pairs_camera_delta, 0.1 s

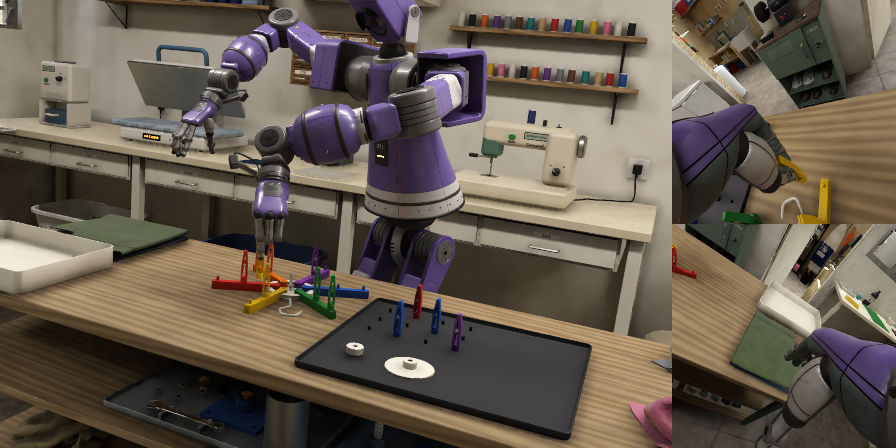R -383 -201 1968, -9 97 22, -56 13 -82, 96, tips 15 -12 123, 21 106 124, 4 106 125, -13 107 122. L -144 53 1373, -9 98 18, -12 -19 97, 0, tips 15 -36 124, 16 -57 125, 7 -44 64, -10 -37 59. Base. Camera 489, 9 -97 -22

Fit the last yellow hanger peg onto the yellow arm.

R: position x=+1 y=+0 z=+0 rotation rx=+0.0 ry=+0.0 rz=+0.1 | L: position x=-15 y=+25 z=+7 rotation rx=-0.4 ry=-1.1 rz=+0.1 thumb thumb_x=+4 thumb_y=-29 thumb_z=-14 index index_x=+6 index_y=+30 index_z=-16 middle middle_x=+0 middle_y=+0 middle_z=+0 ring ring_x=+0 ring_y=+0 ring_z=+0
